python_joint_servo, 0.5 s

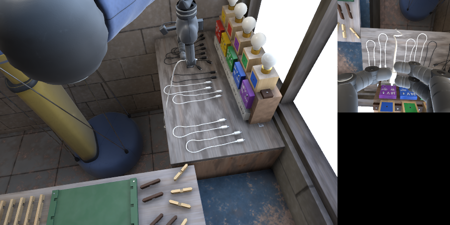R joints 106 76 -111 128 -84 0 66, 535 -475 1136, 0 0 -100, 26 97 0, 4, tips 0 -15 159, 15 9 159, -15 13 160. Torso joints 903. Camera 296 -1047 1683, 14 57 -81, 93 -36 -10
arm.servo_j([1.855, 1.327, -1.930, 2.226, -1.469, 0.001, 1.149])
arm.gripper.move(0.004)
arm.move_thumb(0.000, -0.015, 0.159)
arm.move_index(0.015, 0.009, 0.159)
arm.move_middle(-0.015, 0.013, 0.160)
torso.move(0.903)

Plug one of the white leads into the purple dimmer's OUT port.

arm.servo_j([2.027, 1.219, -2.041, 2.067, -1.470, 0.111, 1.079])
arm.gripper.move(0.000)
arm.move_thumb(0.000, 0.002, 0.147)
arm.move_index(0.015, -0.005, 0.151)
arm.move_middle(-0.015, -0.002, 0.151)
torso.move(0.908)
